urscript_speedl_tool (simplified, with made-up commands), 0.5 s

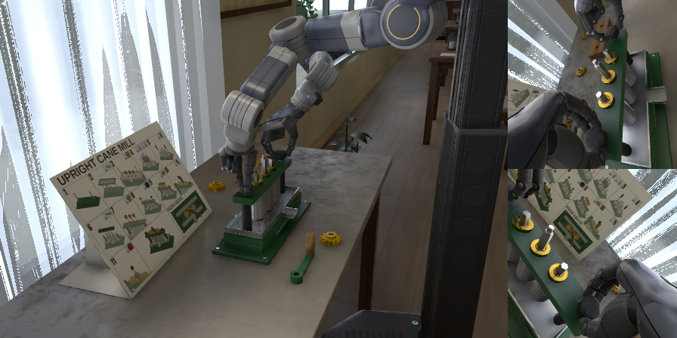R 59 448 1224, 0 100 -1, -100 0 0, 24, tips 13 27 124, 24 66 125, 6 66 125, -9 40 60, -21 40 54. L -34 447 1007, 0 100 -1, 17 -1 -99, 24, tips 16 -26 124, 24 -66 125, 5 -65 124, -10 -40 60, -21 -40 54. Base. Camera 622, -1 37 93, 100 3 0

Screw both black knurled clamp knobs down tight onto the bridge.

right: speedl(in_tool([0.000, 0.001, 0.000, 0.01, 0.00, -0.63]), a=5)
right: rq_move(167)
right: set_thumb([-0.008, -0.051, 0.015])
right: set_index([0.003, 0.028, 0.006])
right: set_middle([0.001, 0.028, 0.009])
right: set_ring([0.000, 0.000, 0.002])
right: set_little([-0.001, 0.000, 0.003])
left: speedl(in_tool([0.000, 0.000, -0.001, 0.00, 0.01, -0.63]), a=5)
left: rq_move(168)
left: set_thumb([-0.003, 0.052, 0.014])
left: set_index([0.003, -0.027, 0.005])
left: set_middle([0.000, -0.027, 0.007])
left: set_ring([0.000, 0.000, 0.002])
left: set_little([-0.001, 0.000, 0.003])
set_base([0.000, 0.000, 0.000])
